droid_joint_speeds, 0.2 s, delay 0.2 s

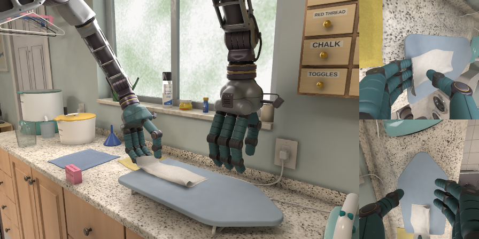R joints 17 36 7 95 -33 45 -168, 726 -370 223, 8 0 -100, -100 4 -8, 97, tips 0 -64 232, 37 61 235, 0 61 235, -37 61 235. L joints -12 58 -26 89 48 48 50, 745 49 116, 0 -53 -85, 0 -85 53, 45, tips 0 38 231, 37 -37 234, 0 -35 234, -37 -38 234. Torso joints 237. Camera 33 -709 485, 75 63 -20, 65 -76 0

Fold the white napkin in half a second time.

[0.00, 0.00, 0.00, 0.00, 0.00, 0.00, 0.00, 0.52, 0.000, 0.000, 0.000, 0.000, 0.000, 0.000, 0.000, 0.000, 0.000, 0.000, 0.000, 0.000, 0.02, 0.01, 0.00, -0.01, 0.00, 0.00, -0.02, 0.83, 0.000, -0.014, 0.002, 0.000, 0.018, 0.001, 0.000, 0.022, 0.002, 0.000, 0.014, 0.000, 0.000]
